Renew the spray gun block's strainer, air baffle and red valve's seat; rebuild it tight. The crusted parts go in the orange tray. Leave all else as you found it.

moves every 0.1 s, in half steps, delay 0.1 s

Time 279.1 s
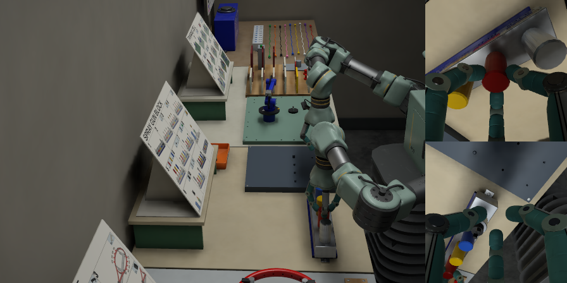C527 R576722659500600500600500491026t500479646i519511646m482510646e589663728 L570738594500600500466500406027t500521646i518488646m481490646e590691528

L502496502500660500500t500485493i483512490m518509490
L502496500500662500500t500484492i482512489m520509489
L502496500500660500500m520509490
L504496499500660500500
L504496501500660500500t500485493i482513490
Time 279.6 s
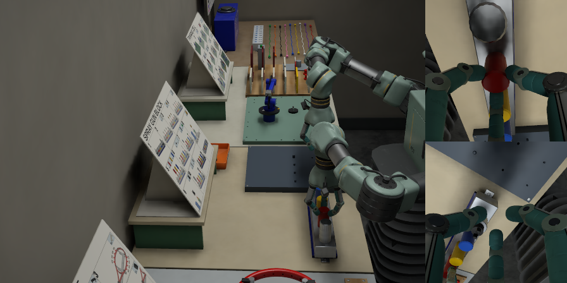C527 R576722659500600500600500491026t500479646i519511646m482510646e589663728 L570739594500600500401500489026t500520646i518488646m481490646e591684527

L504496499500662500500
L504496499500662500500
L502496500500662500500
L502496500500660500500
L502496500500660500500
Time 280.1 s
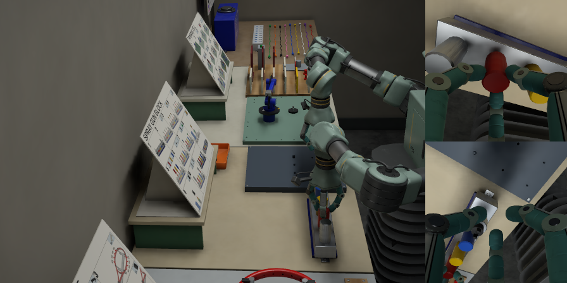C527 R576722660500600500600500491026t500479646i519511646m482510646e589663728 L570739594500600500447500585026t500521646i518489646m481490646e592678527

L502496500500660502500
L502496500500662502500
L502496500500662500500
L502496500500662500500
L502496500500660500500
